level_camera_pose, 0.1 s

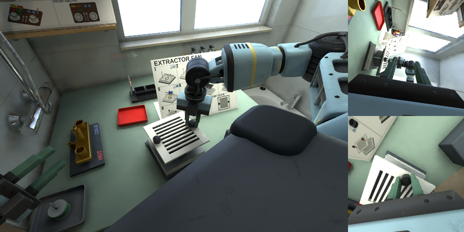R 68 432 419, 0 100 0, 96 0 -29, 26. L -281 327 200, 47 -1 88, -1 -100 0, 45. Base. Head -39 43. Camera 557, 0 69 73, 100 0 0
R517608355500600500596500471026 L430582300547499588499400500045 B500500500 E500500

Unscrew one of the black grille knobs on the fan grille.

R517608355500600499599500517000
